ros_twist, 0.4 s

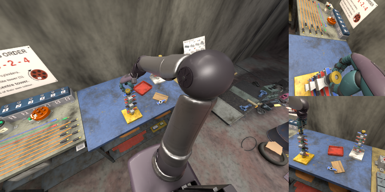R 504 71 1153, 0 -2 -100, 54 84 -2, 25, tips 15 26 124, 24 66 125, 6 66 125, -10 43 55, -22 42 51. Base. Head -19 48. Camera 16 128 1638, 63 -22 -75, -33 -94 0

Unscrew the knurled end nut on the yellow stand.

twist: {linear: {x: -0.001, y: 0.001, z: 0.001}, angular: {x: -0.01, y: 0.00, z: 1.99}}
gripper: {position: 0.010}
thumb: {thumb_x: 0.000, thumb_y: 0.000, thumb_z: 0.000}
index: {index_x: 0.000, index_y: 0.000, index_z: 0.000}
middle: {middle_x: 0.000, middle_y: 0.000, middle_z: 0.000}
ring: {ring_x: 0.000, ring_y: 0.000, ring_z: 0.000}
little: {little_x: 0.000, little_y: 0.000, little_z: 0.000}
cmd_vel: {linear: {x: 0.000, y: 0.000}, angular: {z: 0.000}}
head: {pan: 0.00, tilt: 0.00}
